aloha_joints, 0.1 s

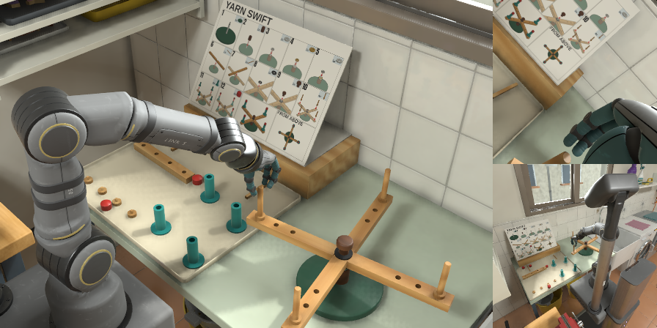R joints -4 -7 -18 128 24 22 -36, 449 -57 187, 4 2 -100, 100 3 4, 26, tips 13 20 105, 18 59 106, 4 59 106. Torso joints 579. Base. Camera -265 -717 991, 57 56 -61, 70 -72 0
[-0.068, -0.124, -0.323, 2.237, 0.425, 0.392, -0.627, 0.32, 0.013, 0.020, 0.105, 0.018, 0.059, 0.106, 0.004, 0.059, 0.106, 0.579, 0.000, 0.000, 0.000]

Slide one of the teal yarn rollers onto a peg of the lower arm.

[0.052, -0.149, -0.204, 2.203, 0.384, 0.452, -0.575, 0.32, 0.013, 0.020, 0.105, 0.018, 0.059, 0.106, 0.004, 0.059, 0.106, 0.579, 0.000, 0.000, 0.000]
